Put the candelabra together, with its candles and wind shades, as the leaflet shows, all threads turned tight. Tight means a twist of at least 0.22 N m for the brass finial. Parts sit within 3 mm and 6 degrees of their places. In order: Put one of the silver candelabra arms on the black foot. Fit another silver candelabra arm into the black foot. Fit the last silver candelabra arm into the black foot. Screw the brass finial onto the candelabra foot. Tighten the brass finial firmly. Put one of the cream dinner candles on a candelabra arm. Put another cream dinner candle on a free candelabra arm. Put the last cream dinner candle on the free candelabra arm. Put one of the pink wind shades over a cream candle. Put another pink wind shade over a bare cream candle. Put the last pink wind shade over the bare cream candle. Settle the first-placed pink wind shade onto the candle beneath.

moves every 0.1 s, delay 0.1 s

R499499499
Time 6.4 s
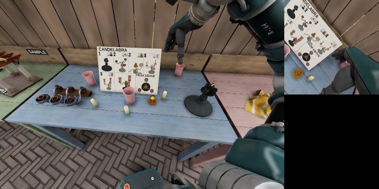C548 R530543344501600499475501597096t515488623i521606624m504606625r487607622l472604602e603538294

R499498498
R499493498e501495499
R499486498e502488499
R499480499e502481499
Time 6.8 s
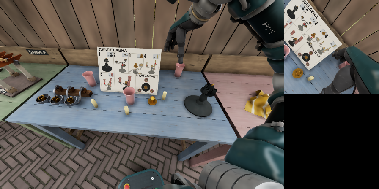C548 R530543344500600499475501597096t515488623i521606624m504606625r487607622l472604602e603538294

R499476499e502477498
R499471499e500475499
R499471498e499477500
R499477498e500481500
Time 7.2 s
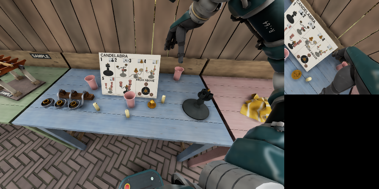C548 R530542344500600499475501597096t515488623i521606624m504606625r487607622l472604602e603538294

R499481498e502482499
R499479499e502480499
R499477499e502478499
R499476498e501478499
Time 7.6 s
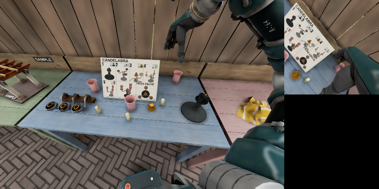C548 R530542344500600499475501597096t515488623i521606624m504606625r487607622l472604602e602538295

R499478498e501479499
R499478498e501479499
R499477499e502479499
R499476499e501478499
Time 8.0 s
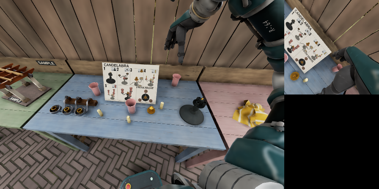C548 R530542344500600499475501597096t515488623i521606624m504606625r487607622l472604602e602537295

R499478499e502479498
R499483498e503482497
R499489498e503487497
hold
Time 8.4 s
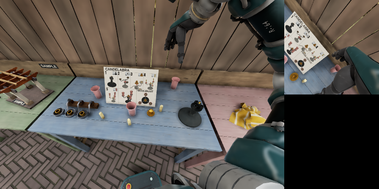C548 R530543344501600499475501597096t515488623i521606624m504606625r487607622l472604602e603538294

hold
hold
hold
hold
B503503500
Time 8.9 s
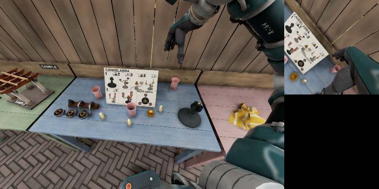C548 R530543344500600499475501597096t515488623i521606624m504606625r487607622l472604602e603537294

B509510500
R498499499 B517520500
B526530500
B533538501
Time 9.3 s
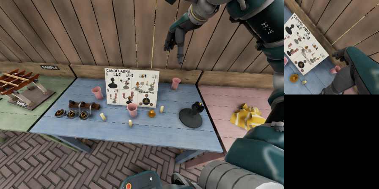C547 R530543344500600500475500597096t515488623i521606624m504606625r487607622l472604602e601537295

B539544501
B542548501
B544550500
B544550500
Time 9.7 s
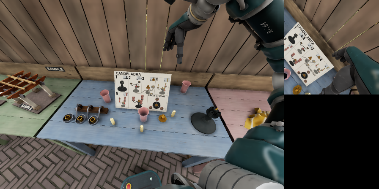C548 R530543344501600499475501597096t515488623i521606624m504606625r487607622l472604602e602537295

B542549500
B539545500
B534540500
B529532501
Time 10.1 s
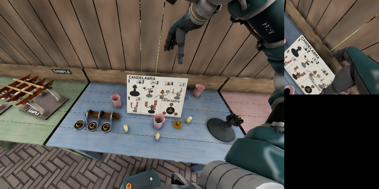C548 R531543344501600499475501597096t515488623i521606624m504606625r487607622l472604602e602537295

B521524501
B513515500
hold
hold
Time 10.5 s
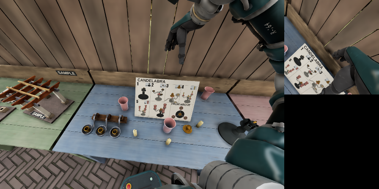C548 R531543343501600499475501597096t515488623i521606624m504606625r487607622l472604602e605537293

hold
hold
hold
hold
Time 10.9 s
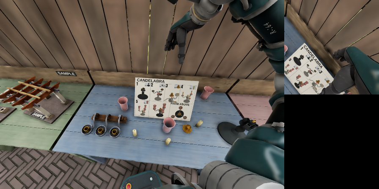C548 R530543344500600499475501597096t515488623i521606624m504606625r487607622l472604602e602537294

hold
hold
hold
hold
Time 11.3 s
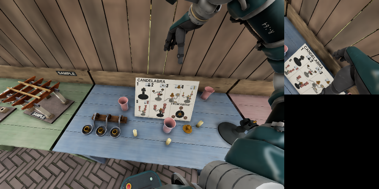C548 R530543344501600499475501597096t515488623i521606624m504606625r487607622l472604602e603537294

R498500498
R493503497t500506501i500494501m500494500r500494500l500496502
R487506495t500511501i500489501m500488500r500488500l500491504
R475513492t500508502i500495501m500496500r500494500l500495502
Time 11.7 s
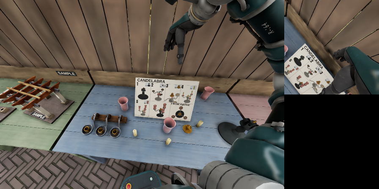C548 R529544343500600499475501597096t515492624i521601625m504603625r488603622l472602604e602537295

R464520489501499500500t500522502i500489502m500493500r500495500l500496502
R452527485t500502500i500498500m500497500
R444532482t500512500i500493500m500496500
R440535482501499500500t500491498i500505499m500499500r500499500e465495528
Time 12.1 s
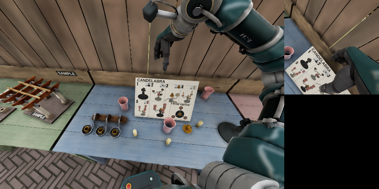C548 R516552340500600500474500597071t515507626i521592627m504595625r488596622l472597606e597536300

R440536482t500502500i500500499m500497500e462495528
R441536481501499500500t500492499i500502499m500500499
R442536481m500501500
R442537482501499500500
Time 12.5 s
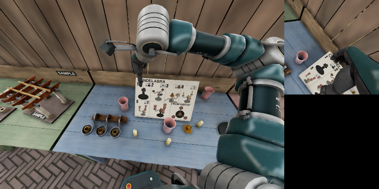C548 R492567333501600501473499596074t515504625i521593625m504593625r488595622l472596607e580534313

R442537482i500501500
R443538482501499500500
R444539483
R444540483501499501500
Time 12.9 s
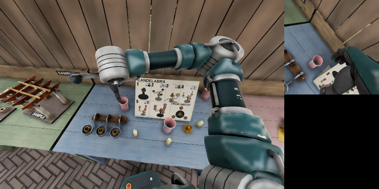C548 R469582325501600502472498596080t515499624i521594625m504595625r488595622l472596607e556537323

R444540483501499501500
R445541483501499500500
R446542483
R448544483502499500500
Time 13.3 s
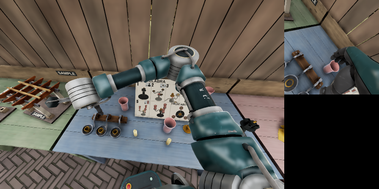C548 R443602318501600504471497596080t515499624i521594625m504595625r488595622l472596607e524547324

R449545485e448536488
R451548486e456558484
R456551487501499501500e463570479
R467549489e476564478
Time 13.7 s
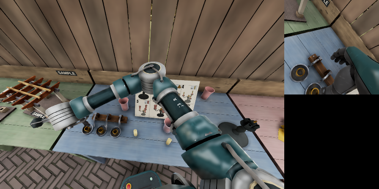C548 R425618312501600505470496595080t515499624i521594625m504595625r488595622l472596607e508560320

R478543493e484549480
R490531497e492529487
R497521499
R500510500
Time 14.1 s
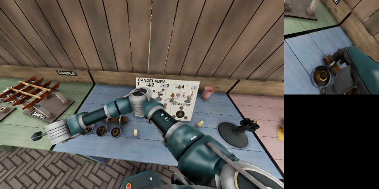C548 R414636309501600505469495595080t515499624i521594625m504595625r488595622l472596607e500581312

hold
hold
hold
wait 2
R501499499
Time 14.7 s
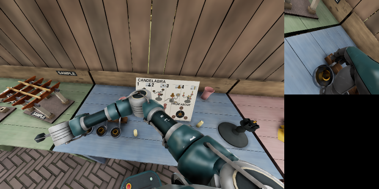C548 R414638309500600506469495595080t515499624i521594625m504595625r488595622l472596607e500582312

hold
R501499499
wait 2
R500503497500500499500e499506497
R500508495e499512495
R500516495500499499500e500518493
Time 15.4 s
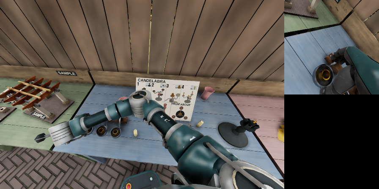C548 R414639309501600505469495595080t515499624i521594625m504595625r488595622l472596607e500583311

R500521497e501518493
R501518498
R501512499
R500506499
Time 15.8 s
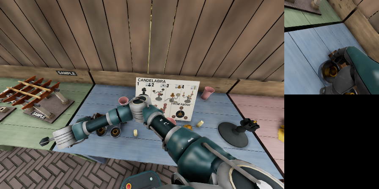C548 R414646308502600505468495595080t515499624i521594625m504595625r488595622l472596607e500589309

hold
hold
hold
R501499499t500505500i500494500m500494500r500495500l501487503
R501498499t500511500i500488500m500489500r500489500l501481503
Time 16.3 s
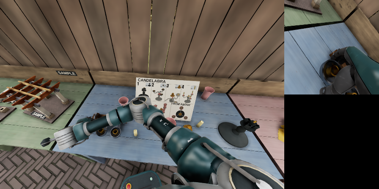C548 R414647308502600505468495595080t515499624i521594625m504595625r488595622l472595607e500590309

Rt500511500i500487500m500488500r500488500l500483502
R500498500t500511500i500493500m500488500r500488500l500489500
R500498498t500510500i500502500m500502500r500488500l500497500
R500497497t500508500i500495500m500499499r500498500l500506500
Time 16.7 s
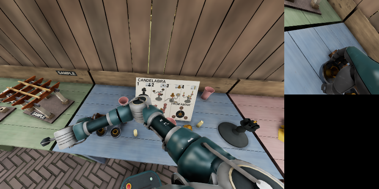C548 R414647308502600505468495595060t515509625i521584625m504585626r488580622l472575609e500589309

R500492498t502526496i499485499m500492498r500500499
R501485499t503541489i499473496m500484497r500498499
R503473499500501500500t503545486i499472495m501484497r501493499
R510463500501504500500t503546485i499470494m501482497r501493499l500499500e504486508
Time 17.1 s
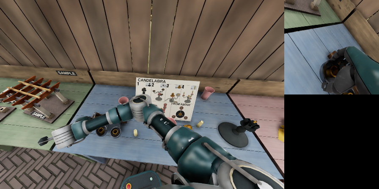C548 R414641308502600505469496595057t516513625i521584625m503586625r487580621l472581610e500586310

R526457503501510500500i499469494m501481497r501493499l500497500e511482513
R543457506500516500500t503546484i499470494e520472520
R555463508499520500500e527466523
R561470509499522500500e532460523
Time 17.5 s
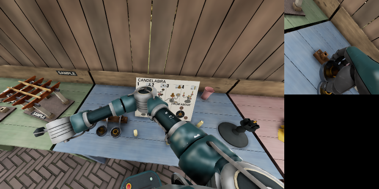C548 R427626310502600505484495599057t516512625i521583625m504585626r487578621l472579610e505580315

R563476508499523500500e533456520
R564479509500523499500e535450517
R565482508500524499500
R566484509499525499500
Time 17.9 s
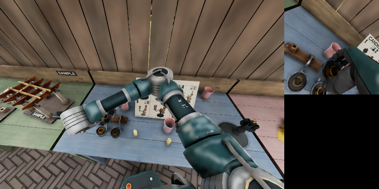C548 R456616314503600504520495598057t516512625i521583625m504585626r487578621l472578610e523560325

R567487509499525500500
R567487509499524500500e539415496
R566488508499524499500e533393486
R569487509500527499500e538410479
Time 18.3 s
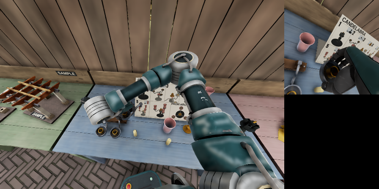C548 R478612317503600502546497589057t516512625i521583625m504585626r487578621l472578610e536548326

R569488508499527500500e550455482
R568491509499525500500e558485486
R568493510499525500500e562496484
R566494509500525500500e563503481
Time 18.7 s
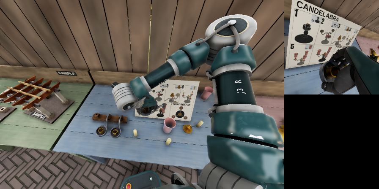C548 R507607322503600500575497566057t516512625i521583625m504585626r487578621l472578610e556524319

R565493508500525500500e563507476
R566493508500525499500t502547484m501483496e561509471
R566495508500525499500e559512467
R566495509500525500500e554518464
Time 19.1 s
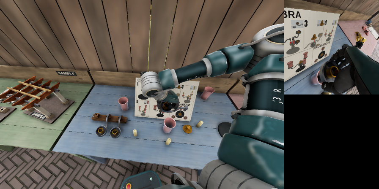C548 R538604326502600499595498531057t516512625i521583625m504585625r487578621l472578610e587528306

R566496509500524500500e551524462
R567497509500524499500
R567497509500525499500
R566497509501525499500
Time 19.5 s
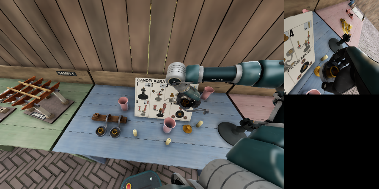C548 R565603331501600498600499496057t515512625i521583625m504585625r487578621l472578610e606538290

R566498508501524499500e524517467
R567498509500524499500e517510473
R566498510500524500500e512508479
R566500511501525499500e508508486
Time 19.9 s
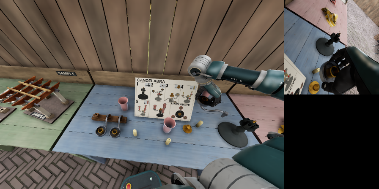C548 R592603335500600498593500463057t515512625i521583625m504585625r487578621l472578610e614544278

R567501510501525499500e505507491
R568501508501525499500
R568500507501524499500e500505502
R568500508501524498500e496505511
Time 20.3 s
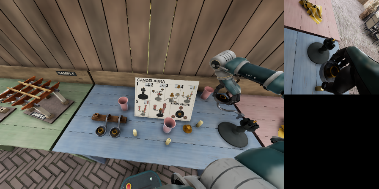C548 R620603339498600499574500433057t515512625i521583625m504585625r487578621l472578610e616546275

R565502508500523498500e491503519
R561504507500522498500e486502528
R552506506501519498500t501547484
R543507505501516498500
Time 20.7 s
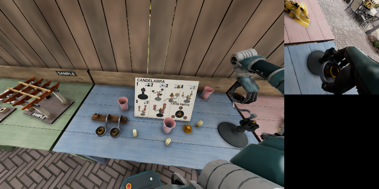C548 R642605342499600499552500415057t515512625i521583625m504585625r487578621l472578610e613547282

R533507504501512499500
R520507502501507498500
R509507500501503498500
hold
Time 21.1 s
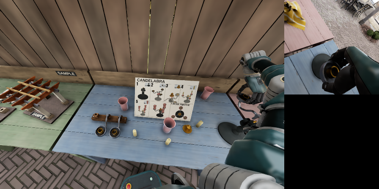C548 R654609344499600500539500408057t514512624i521583625m504585625r487579621l472578610e605549293

R499500498
hold
hold
hold
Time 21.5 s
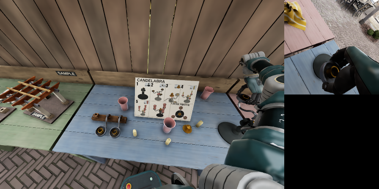C548 R655610345500600500539500408057t514512624i521583625m504585625r487579621l472578610e604550295

hold
R497498496
R496498495
R496498495t504547484
hold
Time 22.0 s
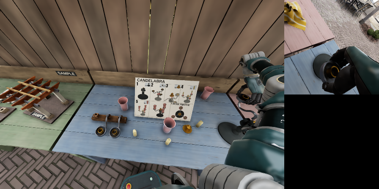C548 R654610344500600500539500408057t514512624i521583625m504585625r487579621l472578610e605550294

hold
hold
R498499498499500501500
R498500499498500501500
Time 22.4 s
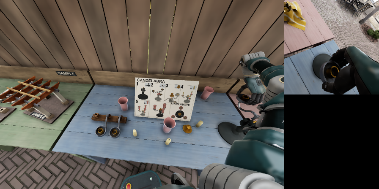C548 R654610344499600500539500408057t514512624i521583625m504585625r487579621l472578610e604550295

R497502500498500502500
R496503500
R496504500499500501500
R497504498499500501500
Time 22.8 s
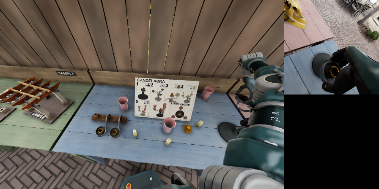C548 R654612345497600498539499408057t514512624i521583625m504585625r487579621l472578610e601552298

R497504497
R497504496
R497504496
R497504496t505547484r501494500
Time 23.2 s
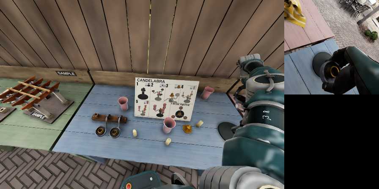C548 R654614346496600497539499408057t514512624i521583625m504585625r487579621l472578610e599554301

R497505497
R498505497
R497506496
R497505496
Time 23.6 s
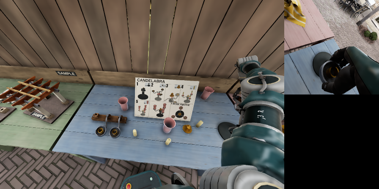C548 R654617346497600496539498408057t515511625i522582625m504584625r488578622l472578610e597557302

R498506496
R497498496500500500500
R497496497501500500500
Rt505549483i498473494m500485498r500494499
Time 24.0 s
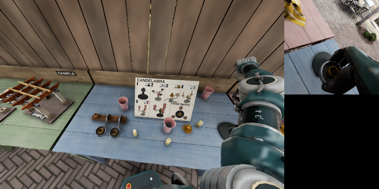C548 R653617345497600494539496408057t515511625i522582625m504584624r488578622l472578610e597558303

hold
hold
hold
R497498497502501500500
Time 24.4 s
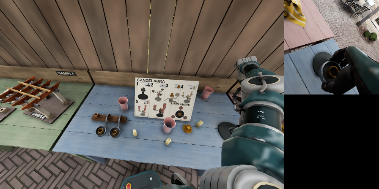C548 R654617345497600495539497408057t515511625i521582625m503584624r487577622l472578610e597557302

R497496497503501498500
R496495496504501496500
R495494495505501495500
R495493496506500495500
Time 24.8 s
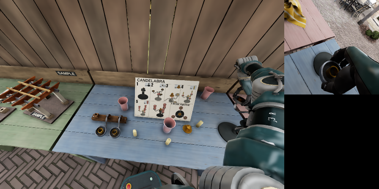C548 R653616345500600499538499408057t516511625i520582625m503584624r487577622l472578610e601554298

R495493497506500495500
R495494497505500495500
R495494497504501495500t502548484r501494499
R497498497503501497500
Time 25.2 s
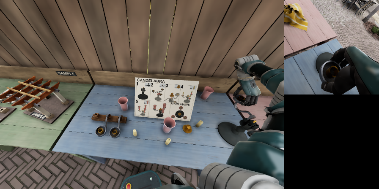C548 R652613345508600505539502408057t516512625i520582625m503584624r487577622l472578610e608550290

R498502498
R499505498501500500500
R499506498
R499506498
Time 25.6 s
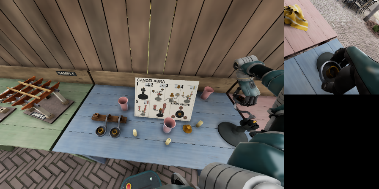C548 R652614345510599506538502408057t515511625i521582625m503584624r487577621l472578610e609550288

R499507498
R499507498
R499507497
R499498498501500500500
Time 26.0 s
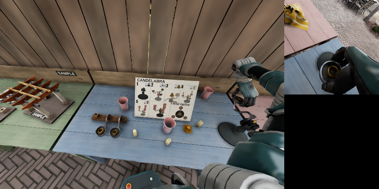C548 R652617345510599506539502408057t515511624i521582625m503584624r487578621l472578610e609550289

R499495498
hold
hold
hold
